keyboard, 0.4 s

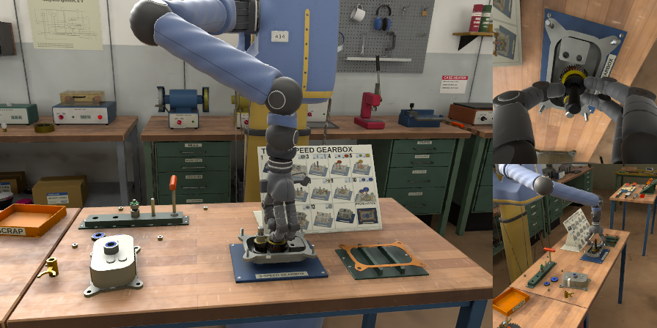R 90 469 863, 0 100 0, 30 0 -95, 27, tips 0 -27 159, 15 23 160, -15 22 160. Base. Camera 552, 1 31 95, 100 -2 0

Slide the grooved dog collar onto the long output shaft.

> z3 thumb 0 -13 6 index 0 11 4 middle 0 10 4
